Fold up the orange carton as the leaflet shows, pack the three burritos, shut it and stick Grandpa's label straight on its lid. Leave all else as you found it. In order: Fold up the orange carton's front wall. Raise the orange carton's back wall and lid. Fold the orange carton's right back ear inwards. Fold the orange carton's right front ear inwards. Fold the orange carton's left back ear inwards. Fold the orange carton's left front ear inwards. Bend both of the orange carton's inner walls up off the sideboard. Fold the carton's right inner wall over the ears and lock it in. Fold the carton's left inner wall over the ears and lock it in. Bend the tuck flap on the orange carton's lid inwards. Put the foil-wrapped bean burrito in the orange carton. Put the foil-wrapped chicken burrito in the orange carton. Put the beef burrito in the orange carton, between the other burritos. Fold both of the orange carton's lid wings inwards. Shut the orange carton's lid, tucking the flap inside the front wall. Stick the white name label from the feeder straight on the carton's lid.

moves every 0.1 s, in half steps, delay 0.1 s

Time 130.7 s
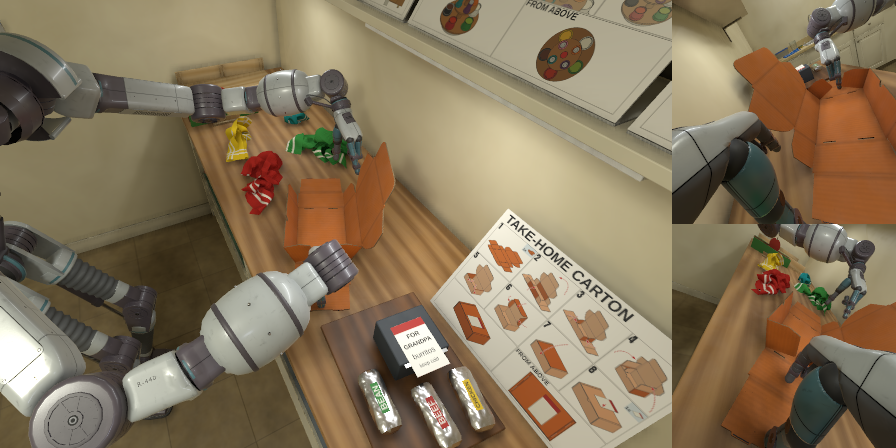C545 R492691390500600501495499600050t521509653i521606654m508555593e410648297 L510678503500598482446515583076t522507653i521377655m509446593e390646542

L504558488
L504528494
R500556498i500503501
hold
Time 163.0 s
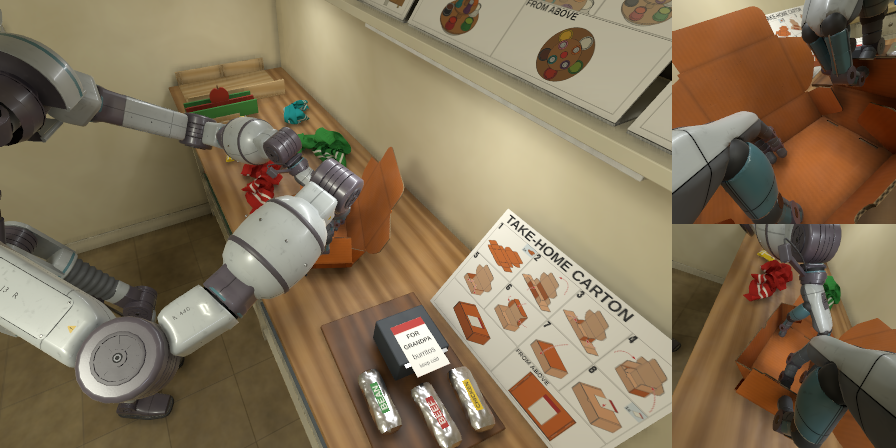C545 R494669405502596472494528596000t526546633i532564636m508555578e425632312 L490692447500598478402504519072t521488654i530396655m506396655e378669535

R500500554474498498500t500506497i498492495
Rt499500500i499500500 Lt494508499
R502504508t500499500i500501500
R504504500500500502500 Lt493508499
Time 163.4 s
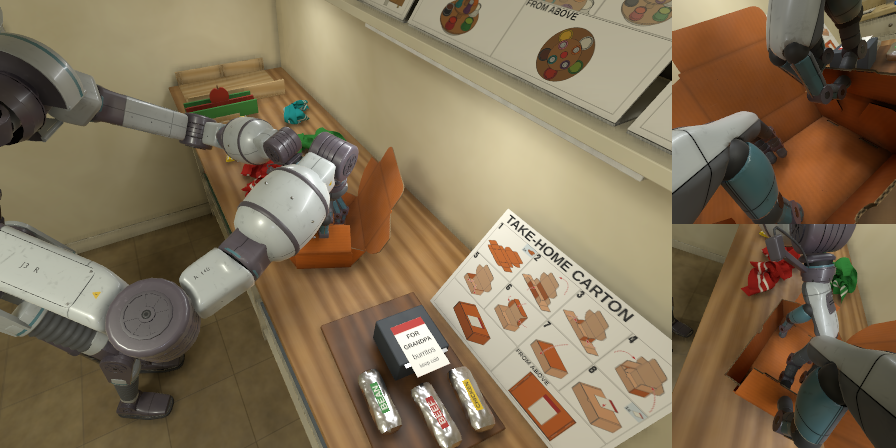C545 R493668413503591458494542590000t526545633i532564636m508555578e432627324 L489692447500598478402504519072t522488653i530396655m506396655e378669535

Rt501499500i501501500
Rt500499500i500502500m500500501
Rt499495500i498508500m500499505
Rt498491499i497511499m500500507
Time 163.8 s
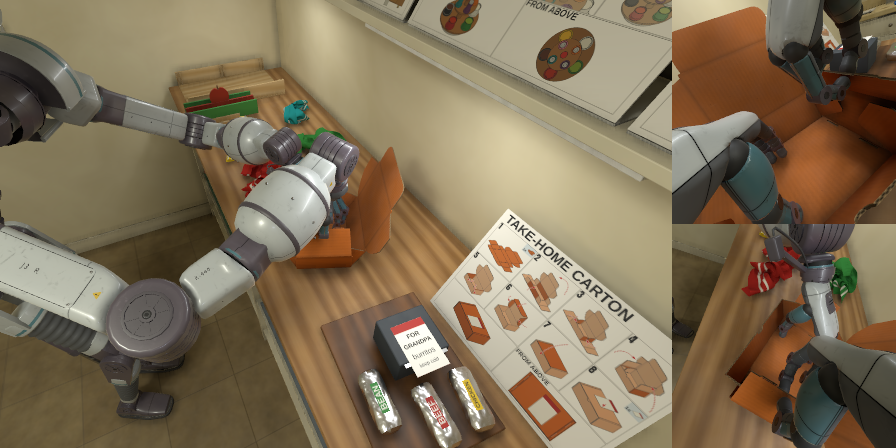C545 R493668413503591458494542590000t526543634i533567636m508555579e432627324 L489692447500598478402504519072t521489653i530396655m506396655e378669535

Rt499490499i497509499m500500507
Rt499493499i497505499m500500508
Rt499496500m500500507
Rt499499499i498500500m500499506
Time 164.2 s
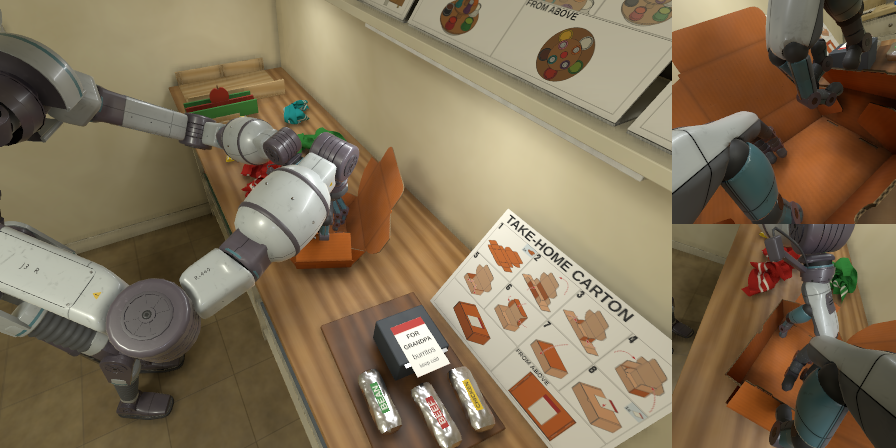C545 R493668413503591458494542591013t524533633i529577635m508555588e432627324 L489692447500598478402504519072t521488653i530396655m506396655e378669535

Rt499501499i498500500m500500503
Rt500502499
Rt500503499
hold
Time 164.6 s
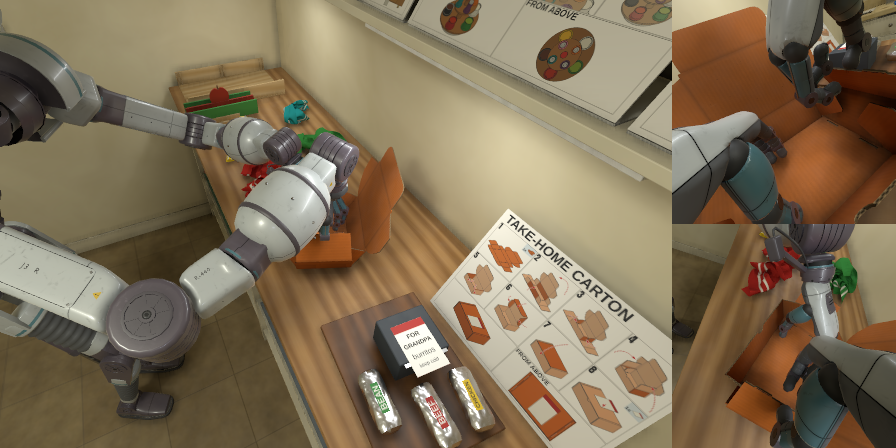C545 R493668413503591458494542591012t523533632i527577635m508554593e432627324 L489692447500598478402504519072t521488653i530396655m506396655e378669535

Rt500503500 Lm500501500
hold
hold
Rt501501501 Lt494507500
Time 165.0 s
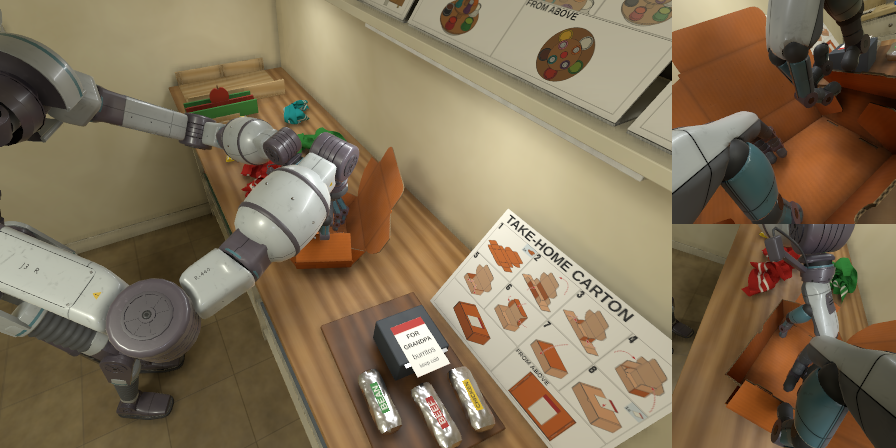C545 R493668413503591458494542591009t524536632i526577635m508554593e432627324 L489692447500598478402504519072t521489653i530396655m506396655e378669535

Rt501501502
hold
hold
hold
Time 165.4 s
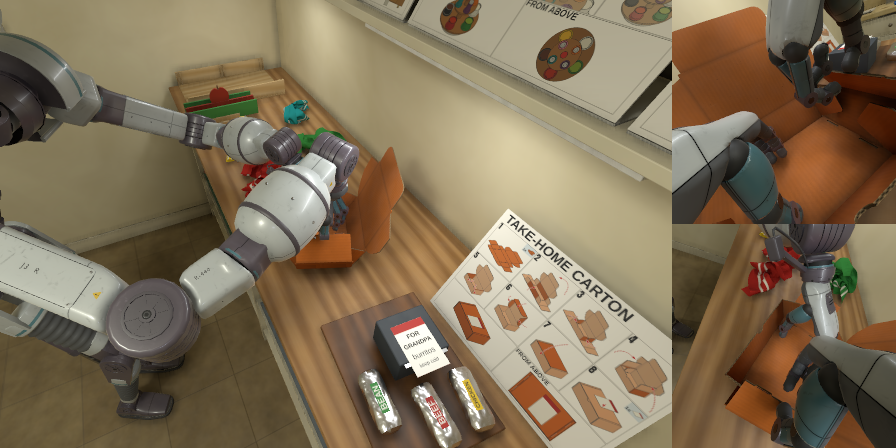C545 R493668413503591458494542591009t524537634i526577635m508554593e432627324 L489692447500598478402504519072t521488653i530396655m506396655e378669535

hold
Rt500499500
hold
Lt494507500
R504490510t500500499 Lt494506499m500500499
R502464522504500500500
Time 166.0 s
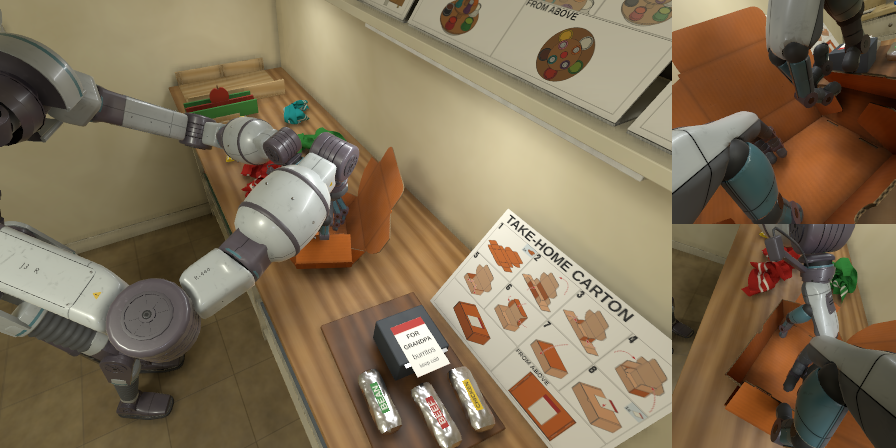C545 R493668413503591458494542591010t524536634i526577635m508554593e432627324 L489692447500598478402504519072t521488653i530396655m506396655e378669535

R502450518510502500500t500501499e504478496 Lm500499500
R502456494518508500500
R502468466524516500500t500502500
R500480448528520498500t500502500 Lt493506500
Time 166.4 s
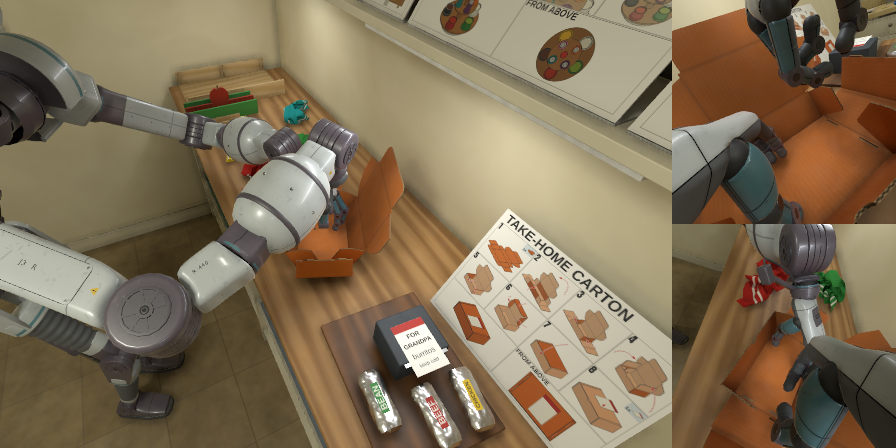C545 R492659415502593464496536593009t524536633i526577635m508554593e432624323 L489692447500598478402504519072t522488653i530396655m506396654e378669535

R500486442530520498500t500503500 L498536500500500494500
R500490442532518500500
R498492442532520500500 Lm500500501
R498496444530520498500
